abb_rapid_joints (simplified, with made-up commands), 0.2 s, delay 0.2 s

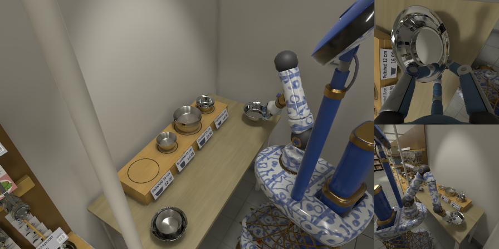R joints 1 30 -44 137 -80 -42 -135, 432 -192 86, 54 5 -84, -83 -10 -54, 5, tips 0 -2 143, 11 9 148, -12 9 148. Torso joints 528. Camera -367 872 1107, 65 -41 -65, -57 -82 -5
MoveAbsJ [1.1,29.6,-44.2,136.7,-80.0,-41.9,-135.3], v10, fine, tool0;
g_MoveTo 5.2;
Set_thumb [0.0,-2.1,143.5];
Set_index [11.5,9.1,147.6];
Set_middle [-11.6,9.4,148.1];
Set_torso [528.2];

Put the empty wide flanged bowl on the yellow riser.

MoveAbsJ [-11.2,8.6,-54.2,133.7,-114.8,-34.2,-101.9], v500, fine, tool0;
g_MoveTo 5.7;
Set_thumb [0.0,17.9,128.0];
Set_index [3.4,-7.1,139.9];
Set_middle [-3.0,-6.2,140.6];
